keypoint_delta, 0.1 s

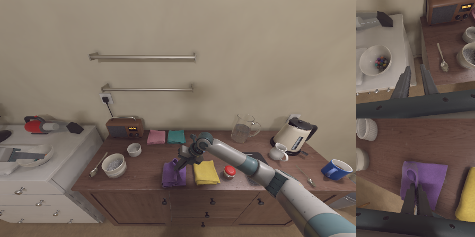R -6 628 392, -50 86 0, 86 50 0, 6. L -656 463 350, 0 82 57, 100 0 0, 26. Base. Head 0 35. Camera 800, 0 57 82, 100 0 0

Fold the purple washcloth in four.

R524519500492494500483491500 L500500500 B500500500 E499500
